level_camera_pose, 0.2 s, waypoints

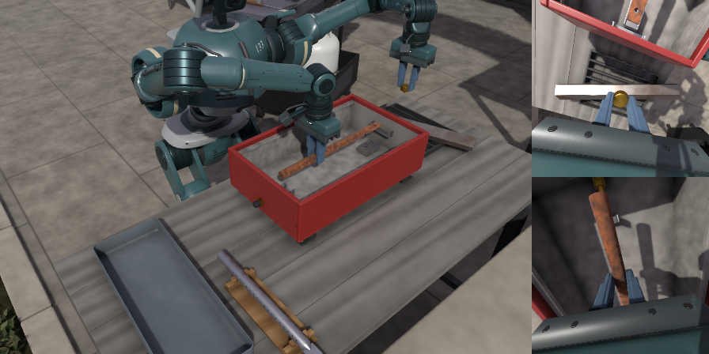R 114 678 934, 2 100 1, -61 0 79, 21. L 385 609 1173, -1 100 0, -71 -1 71, 24. Base. Camera 799, -1 62 78, 100 2 0
R529669483502600501439500579021 L596652543499600500429499571024 B500500500

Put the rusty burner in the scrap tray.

R524652478500600501446500584000 L597652543499600500430499571000
